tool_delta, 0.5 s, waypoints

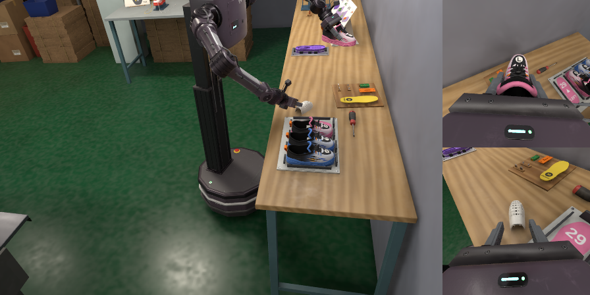R 280 982 1629, 60 57 56, 68 0 -73, 55. L 556 722 1823, 53 64 -55, -71 0 -70, 53. Base. Camera 1061, -7 60 80, 99 12 0

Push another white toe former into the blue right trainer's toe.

R483502549500499501500 L500500500500500500488 B500500500
